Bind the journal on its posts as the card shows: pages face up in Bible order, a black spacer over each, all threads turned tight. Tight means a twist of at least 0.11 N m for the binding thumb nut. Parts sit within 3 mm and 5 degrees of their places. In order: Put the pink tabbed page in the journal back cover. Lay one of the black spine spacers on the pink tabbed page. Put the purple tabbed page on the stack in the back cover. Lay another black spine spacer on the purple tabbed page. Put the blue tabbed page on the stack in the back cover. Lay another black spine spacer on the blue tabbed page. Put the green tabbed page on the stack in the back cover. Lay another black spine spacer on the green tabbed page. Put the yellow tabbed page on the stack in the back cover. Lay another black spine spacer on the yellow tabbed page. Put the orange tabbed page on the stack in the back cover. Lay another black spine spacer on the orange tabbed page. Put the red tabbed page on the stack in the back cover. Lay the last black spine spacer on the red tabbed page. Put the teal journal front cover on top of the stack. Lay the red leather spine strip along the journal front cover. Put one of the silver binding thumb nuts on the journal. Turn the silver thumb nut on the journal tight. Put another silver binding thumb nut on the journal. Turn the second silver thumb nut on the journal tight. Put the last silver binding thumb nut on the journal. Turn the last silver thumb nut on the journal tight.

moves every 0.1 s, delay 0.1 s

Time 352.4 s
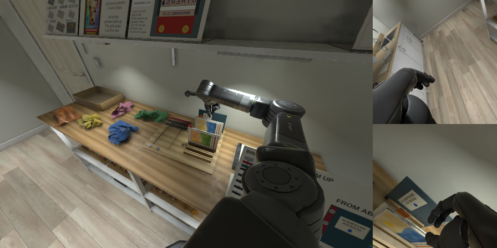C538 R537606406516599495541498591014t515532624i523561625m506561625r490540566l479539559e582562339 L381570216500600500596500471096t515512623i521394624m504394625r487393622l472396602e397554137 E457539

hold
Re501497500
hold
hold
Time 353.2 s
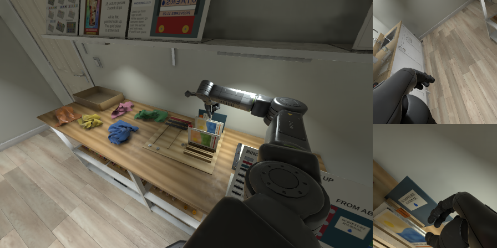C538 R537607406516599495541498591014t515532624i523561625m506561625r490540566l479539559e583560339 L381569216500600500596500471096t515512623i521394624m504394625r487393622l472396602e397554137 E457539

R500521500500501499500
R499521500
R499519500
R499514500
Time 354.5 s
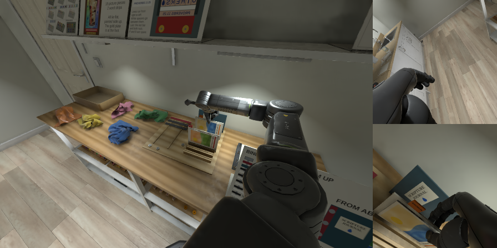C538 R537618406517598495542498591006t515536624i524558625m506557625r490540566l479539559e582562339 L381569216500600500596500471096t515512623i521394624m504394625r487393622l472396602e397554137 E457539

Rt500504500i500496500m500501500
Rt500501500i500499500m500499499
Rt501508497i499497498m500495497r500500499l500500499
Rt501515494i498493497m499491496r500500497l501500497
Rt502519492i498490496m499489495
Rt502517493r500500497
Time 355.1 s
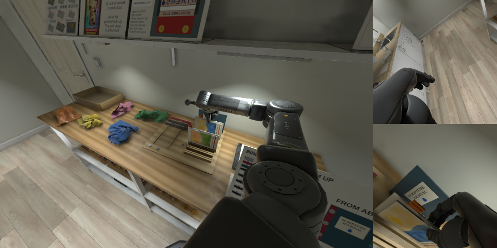C538 R537618406517598495542498591001t515540624i523555625m506555625r490540564l479539558e582562339 L381569216500600500596500471096t515512623i521394624m504394625r487393622l472396602e397554137 E457539

Rt502517493r500500497l501500498
Rl501500498
Rr500500497l500500498
Rr500500497l500500498
R499498500
R499493500r500501498l500501498
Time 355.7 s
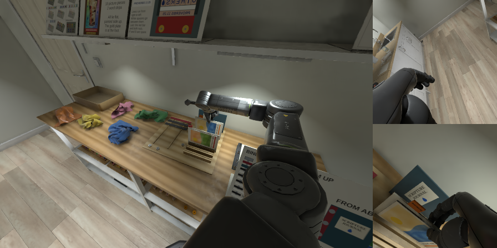C538 R537618406517598495542498591000t515540624i524555625m506555625r491540560l479539554e582562339 L381569216500600500596500471096t515512623i521394624m504394625r487393622l472396602e397554137 E457539

R499486499
R500473498501500501500
R501464495503501503500r499501499l500501499
R504463487506503506500
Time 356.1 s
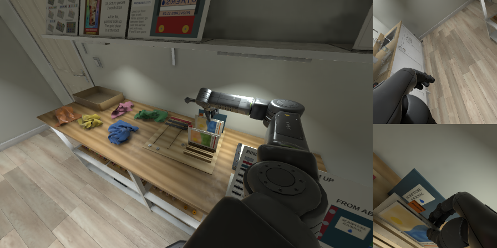C539 R537613405516599495542497591000t515539624i524555625m506555625r491540558l479540552e583561338 L381569216500600500596500471096t515512623i521394624m504394625r487393622l472396602e397554137 E457539

R506467479510505509500
R507472473512506510500m499491496r500501499l500501499
R507474472513506511500
R507476473512506511500
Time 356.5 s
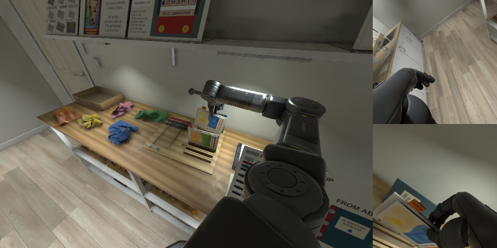C538 R538600398506600507548491587000t515539624i524555625m506555625r490541557l478541552e591557332 L381569216500600500596500471096t515512623i521394624m504394625r487393622l472396602e397554137 E457539

R506477475512505511500r500502499
R504480479509504508500
R503483483507503506500
R502487489504502504500
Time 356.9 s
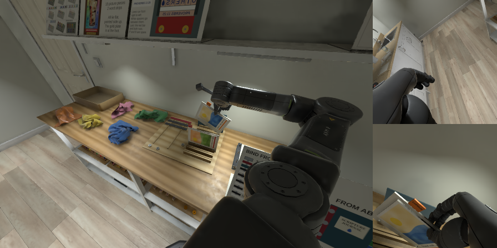C538 R541591389493597524555484582000t515539624i524555625m506555625r490543556l478542551e601552322 L381569216500600500596500471096t515512623i521394624m504394625r487393622l472396602e397554138 E457539

R501490493e505502494
R500494497
hold
hold
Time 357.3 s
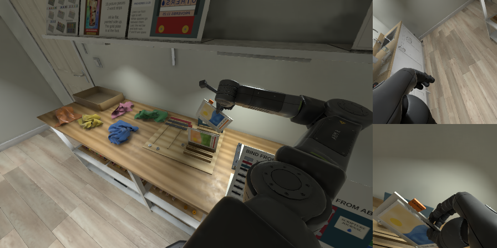C538 R541587386490596528558483580000t515539624i524555625m506555625r490543556l478542551e603552319 L381569216500600500596500471096t515512623i521394624m504394625r487393622l472396602e397554138 E457539

hold
hold
B498499500
B494498500
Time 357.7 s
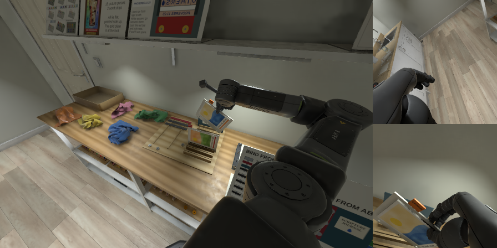C538 R542587385490596527557483580000t515539624i524555625m506555625r490543556l478542551e603552319 L381569216500600500596500471096t515512623i521394624m504394625r487393622l472396602e397554137 E457539

B487496500
B480493500
B474490500
B468489500
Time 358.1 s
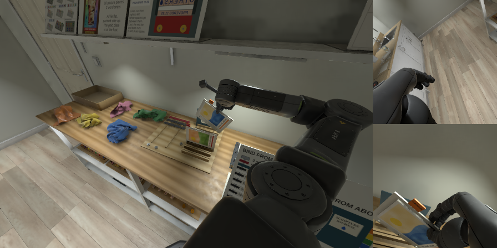C539 R542587385490596527557483580000t515539624i524555625m506555625r490543556l478542551e605552318 L382570216500600500596500471096t515512623i521394624m504394625r487393622l472396602e398554137 E457539

B462487500
B456485500
B453483500
B449482500
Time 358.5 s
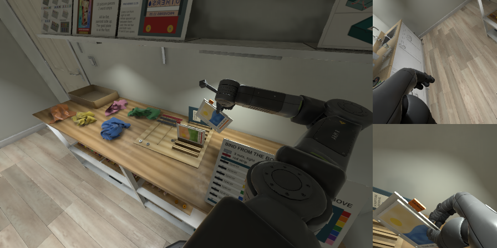C539 R542587385490596527557483580000t515539624i524555625m506555625r490543556l478542551e604552319 L382570216500600500596500471096t515512623i521394624m504394625r487393622l472396602e397554137 E457539

B445481500
B443480500
B441479500
B441479500
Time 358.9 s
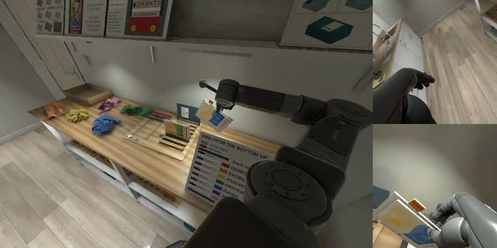C538 R542587385490596527557483580000t515539624i524555625m506555625r490543556l478542551e604552319 L382570216500600500596500471096t515512623i521394624m504394625r487393622l472396602e397554137 E457539

B441480500
B442480500
B443480500
B446481500
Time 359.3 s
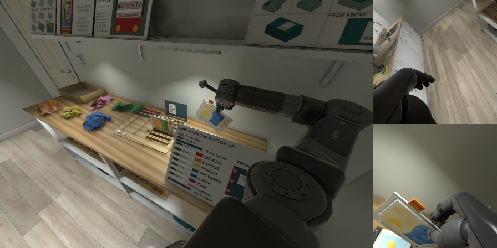C538 R542587386490596527557483580000t515539624i524555625m506555625r490543556l478542551e603552319 L381569216500600500596500471096t515512623i521394624m504394625r487393622l472396602e396554137 E457539

B448482500
B452483500
B456485500
B461487500
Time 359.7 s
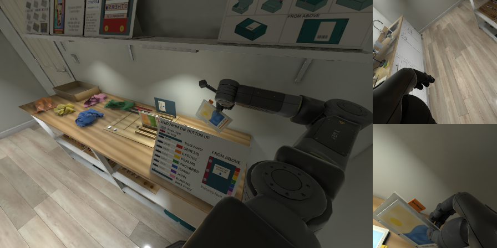C538 R541587386490596527557483580000t515539624i524555625m506555625r490543556l478542551e602552320 L381569216500600500596500471096t515512623i521394624m504394625r487393622l472396602e396554138 E457539

B467488500
B474490500
B480493500
B487496500
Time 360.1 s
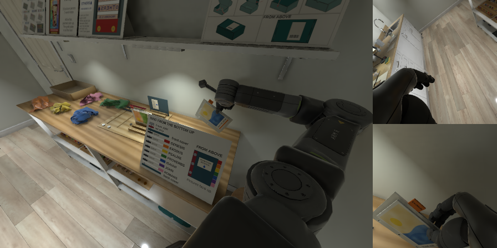C538 R541587386490596527557483580000t515539624i524555625m506555625r490543556l478542551e602553320 L381569217499600500596501471096t515512623i521394624m504394625r487393622l472396602e395554139 E457539

B493498500
hold
hold
hold
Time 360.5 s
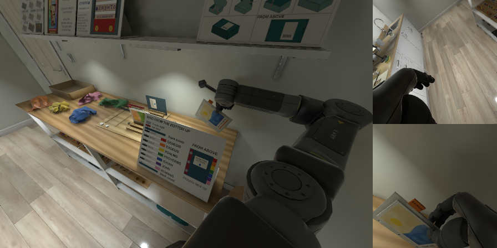C538 R541587386490596527557483580000t515539624i524555625m506555625r490543556l478542551e602553320 L381570217500600500596500471096t515512623i521394624m504394625r487393622l472396602e396554138 E457539

hold
hold
hold
hold
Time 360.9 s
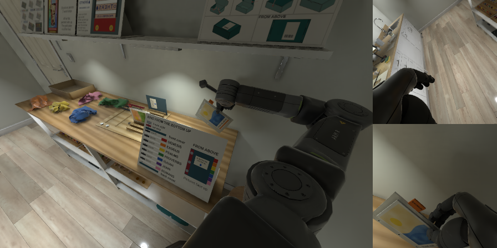C538 R542587385490596527557483580000t515539624i524555625m506555625r490543556l478542551e603552319 L381569216500600500596500471096t515512623i521394624m504394625r487393622l472396602e397554137 E457539

hold
R494502503499501501500
R490506506498502503500
R487509508497505506500
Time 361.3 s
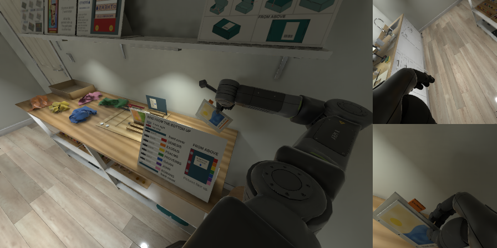C538 R541587386490596527558484580000t515539624i524555625m506555625r490543556l478542551e603553320 L381569216500600500596500471096t515512623i521394624m504394625r487393622l472396602e397554138 E457539

R487511510495508509500
R489512511493510512500
R490512511492511513500
R491512511492511514500
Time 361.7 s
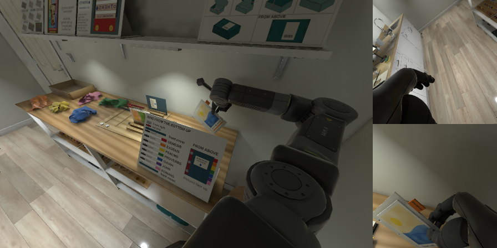C538 R536591389481596522567496575000t515539624i524555625m506555625r490543556l478542551e599554325 L381569216500600500596500471096t515512623i521394624m504394625r487393622l472396602e397554137 E457539

R491512510492511514500t501517493i497490496
R492512511492511514500
R491512511493511514500
R490513512493512514500
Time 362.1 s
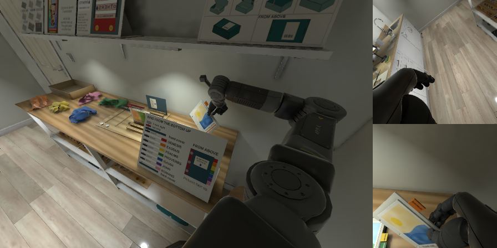C538 R532597393465592515576518563000t515539624i523555625m506554625r490543556l478542551e596555328 L381569216500600500596500471096t515512623i521394624m504394625r487393622l472396602e397554137 E457539

R490513512492512514500
R490513512492511514500
R491513512492511514500
R490514512492511513500
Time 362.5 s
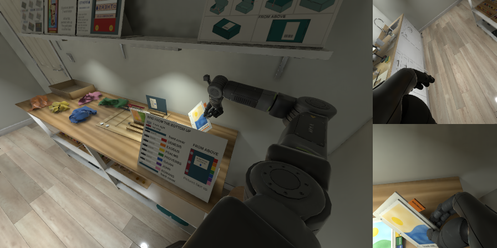C538 R528602398450586513579540547000t515539624i522555625m506554625r490543556l478542551e593556330 L381569216500600500596500471096t515512623i521394624m504394625r487393622l472396602e397554137 E457539

R490514512492511513500
R490513510492511514500
R490513508492512514500
R490513506492512514500
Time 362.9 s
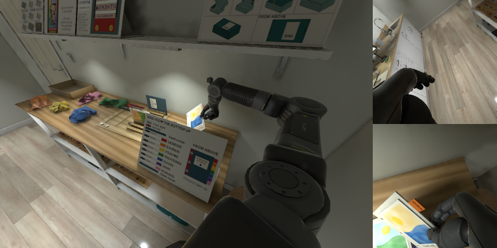C538 R524607402436576512576559529000t515539624i522555625m506554625r490543556l478542551e590557333 L381569216500600500596500471096t515512623i521394624m504394625r487393622l472396602e397554137 E457539

R489513504492511514500
R488512501492511514500
R488512499492511514500
R488512496492511514500
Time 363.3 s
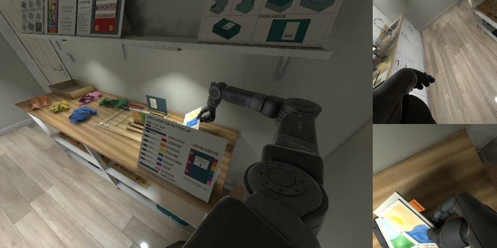C538 R519613404425564515565575510000t515539624i522555625m506554625r490543556l478542551e589559334 L381569216500600500596500471096t515512623i521394624m504394625r487393622l472396602e397554137 E457539

R488513494492510514500
R488513492492510513500
R486513491492510513500
R483515493493508511500
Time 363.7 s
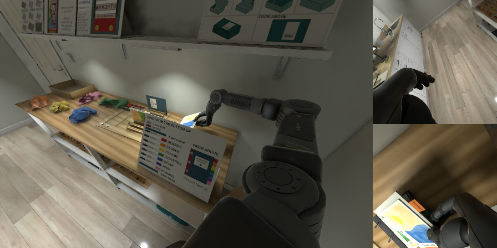C538 R514617402416550521550586492000t515539624i522555625m506554625r490543556l478542551e589559334 L381569216500600500596500471096t515512623i521394624m504394625r487393622l472396602e397554137 E457539

R482517497495506508500
R485515501497503504500
R490510503499501502500
R494505502
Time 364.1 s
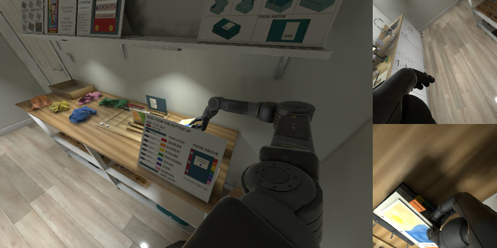C538 R507624401413542525538590481000t515539624i522555625m506554625r490543556l478542551e587561335 L381569216500600500596500471096t515512623i521394624m504394625r487393622l472396602e397554137 E457539

hold
hold
hold
hold
R498498500502500502500
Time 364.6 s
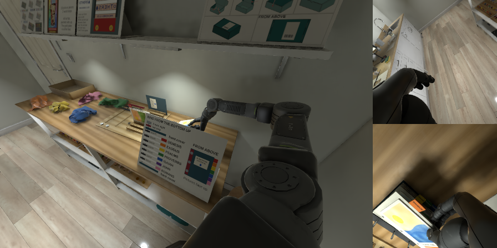C538 R506625401413542525538591481000t515539624i522555625m506554625r490543556l478542551e586562336 L381569216500600500596500471096t515512623i521394624m504394625r487393622l472396602e397554137 E457539

R495498501504499503500
R491500502507499506500
R487503504508499509500
R482510507508499511500
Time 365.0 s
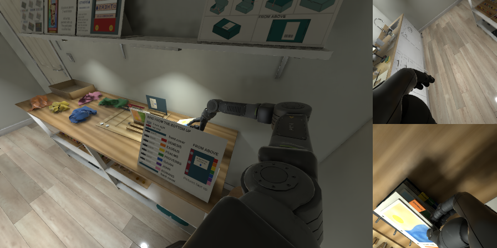C538 R504625402411536526534593486000t515539624i522555625m506554625r490543556l478542551e587562335 L381569216500600500596500471096t515512623i521394624m504394625r487393622l472396602e397554137 E457539

R480515509507499511500t500517493i499490496m500493497
R483517508505500508500
R490516506503500506500
R495513503502500504500e494505503
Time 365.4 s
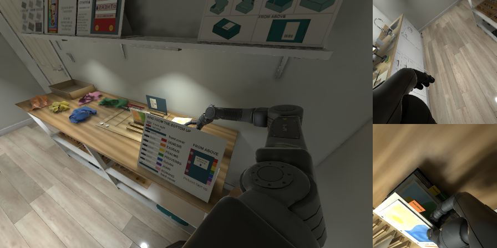C538 R497629405406521528521598495000t515539624i523555625m507554625r490543556l478542551e584566337 L381569216500600500596500471096t515512623i521394624m504394625r487393622l472396602e397554137 E457539

R498510500
R500506499
R501505499
R502503499
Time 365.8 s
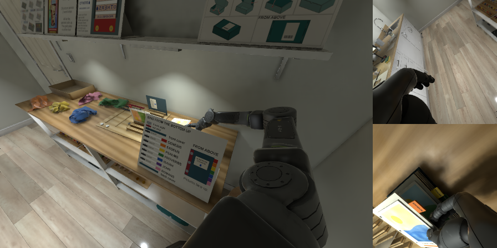C538 R496634406406517528517598497000t515539624i523555625m507554625r490543556l478542551e582568338 L381570216500600500596500471096t515512623i521394624m504394625r487393622l472396602e397554137 E457539

R502501499
R502500499
R502500499
R501501499
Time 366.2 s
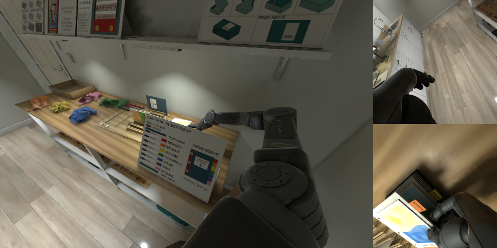C538 R497635405406517528517598497000t515539624i523555625m507555625r490543556l478542551e583568338 L381570216500600500596500471096t515512623i521394624m504394625r487393622l472396602e397554137 E457539

R500503499
R499503500
R499503500
Rt501517493i498491496m499492496
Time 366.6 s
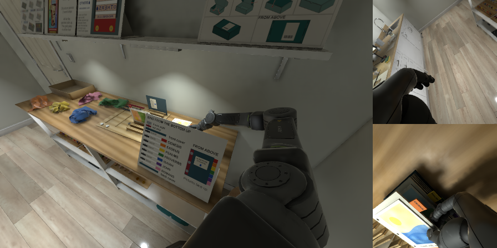C538 R497637405406517528517598497000t515539624i523555625m507555625r490543556l478542551e583569338 L381570216500600500596500471096t515512623i521394624m504394625r487393622l472396602e397554137 E457539

R499501500
hold
hold
hold
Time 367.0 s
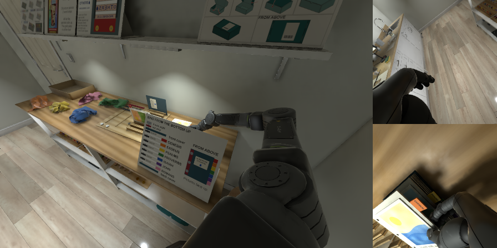C538 R497637405406517528517598497000t515540624i523555625m507555625r490543556l478542551e582569338 L381570216500600500596500471096t515512623i521394624m504394625r487393622l472396602e397554137 E457539

R500494500
R500488500
R500481500
R499479500500500499500
R502480498499500497500
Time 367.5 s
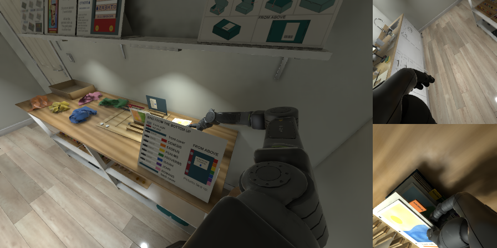C538 R497633405406517528517598497000t515539624i523555625m507555625r490543556l478542551e584567337 L381570216500600500596500471096t515512623i521394624m504394625r487393622l472396602e397554137 E457539

R506484496497500494500
R510489495496500492500
R510492495495500491500
R510494495495500491500
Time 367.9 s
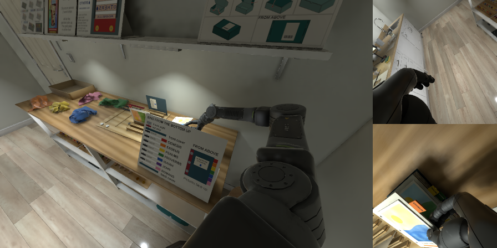C538 R500627404407525528524597494000t515539624i523555625m507554625r490543556l478542551e586564336 L381570216500600500596500471096t515512623i521394624m504394625r487393622l472396602e397554137 E457539

R509494495496500491500
R507495496497500493500
R504496498498500496500
R502498499499500498500
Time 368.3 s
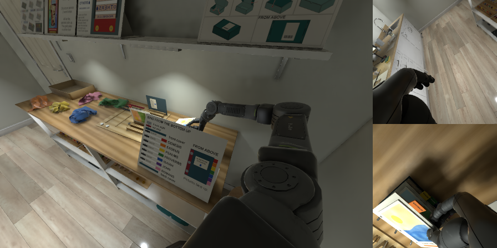C538 R504626402411538526536593488000t515539624i523555625m507554625r490543556l478542551e587562336 L381570216500600500596500471096t515512623i521394624m504394625r487393622l472396602e397554137 E457539

hold
hold
hold
R498498501499499502500
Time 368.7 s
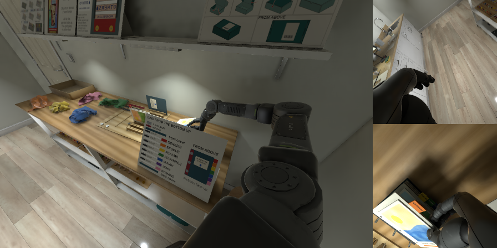C538 R505626401412539526537592487000t515539624i523555625m507554625r490543556l478542551e587562336 L381570216500600500596500471096t515512623i521394624m504394625r487393622l472396602e397554137 E457539

R496498502499499505500
R491502504500499508500
R485507506502499510500
R481512508503499511500
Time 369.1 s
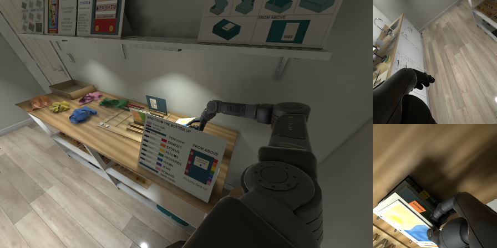C538 R503625402409534525532594487000t515539624i523555625m507554625r490543556l478542551e586563336 L381570216500600500596500471096t515512623i521394624m504394625r487393622l472396602e397554137 E457539

R481514509504500510500
R486515507504500507500
R492514504503500505500
R497511502502500503500
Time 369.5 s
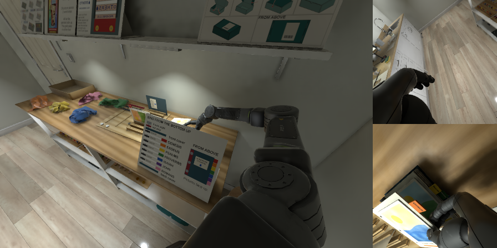C538 R496630405405521525519598492000t515539624i523555625m507554625r490543556l478542551e582567338 L381570216500600500596500471096t515512623i521394624m504394625r487393622l472396602e397554137 E457539

R499509500
R500507499
R501504499m499491496
R502502499
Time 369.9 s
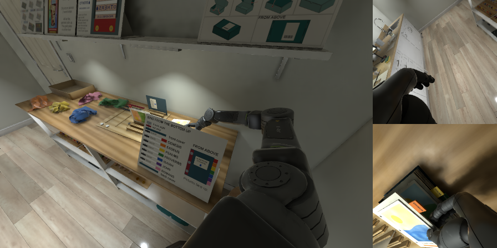C538 R495634406405518525517598493000t515539624i523555625m507554625r490543556l478542551e581570339 L381570216500600500596500471096t515512623i521394624m504394625r487393622l472396602e397554137 E457539

R502501499
R502500499
R502500499
R502500499
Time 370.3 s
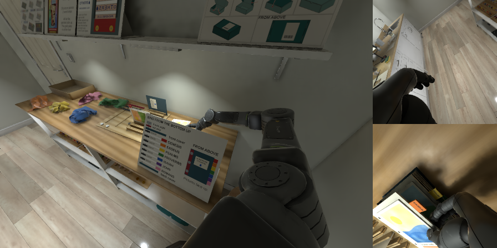C538 R496635405405518525517598493000t515539624i523555625m507554625r490543556l478542551e582569338 L381570216500600500596500471096t515512623i521394624m504394625r487393622l472396602e397554137 E457539

R502501499
R501501499
R500502500
R499503500
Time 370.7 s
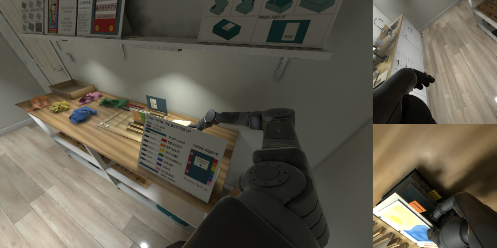C538 R497636405405518525517598493000t515539624i523555625m507554625r490543556l478542551e582570338 L381570216500600500596500471096t515512623i521394624m504394625r487393622l472396602e397554137 E457539

R499503500
hold
hold
hold
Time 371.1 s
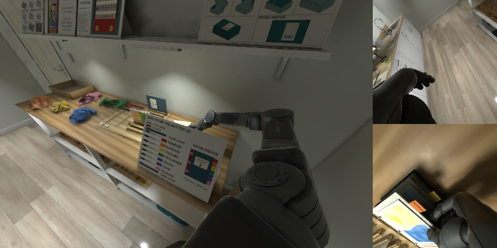C538 R497637405405518525517598493000t515539624i523555625m507554625r490543556l478542551e581570338 L381570216500600500596500471096t515512623i521394624m504394625r487393622l472396602e397554137 E457539

R499501499500500499500
R499503500500500498500
R498502500499500496500
R498500501498500496500
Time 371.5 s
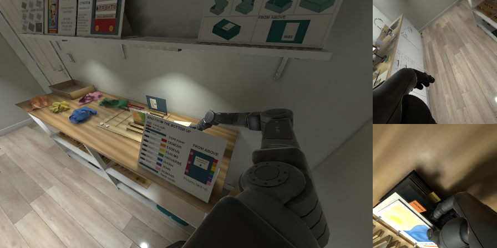C538 R497638405405520525519598493000t515539624i523555625m507554625r490543556l478542551e581570338 L381570216500600500596500471096t515512623i521394624m504394625r487393622l472396602e397554137 E457539

R498498501498500496500
R499499500498500497500
Rt502517493i499492497m499491495
hold
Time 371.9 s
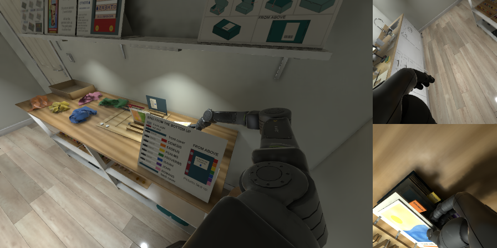C538 R496638405406525525523597490000t515539624i523555625m507554625r490543556l478542551e580570339 L381570216500600500596500471096t515512623i521394624m504394625r487393622l472396602e397554137 E457539

hold
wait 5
R500500499499500498500t501509497i499496499m499495498
R500500499498500495500t499500500i500499500m500499500
R500500499496500491500t500499500i500501500m500501500e493495506
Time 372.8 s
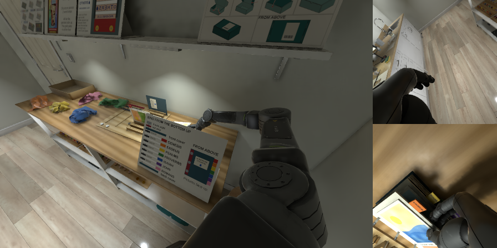C538 R497639405407527524525596489001t515539624i524555625m506555625r490543556l478542551e580570339 L381570216500600500596500471096t515512623i521394624m504394625r487393622l472396602e397554137 E457539

R500500499494500488500t500499500i500502500m500502500
R500501500492500485500t500498499i500503499m500502499
R501501500491500483500t500498500i500503500m500502500
R501501500491500482500t500497500i500503500m500503499
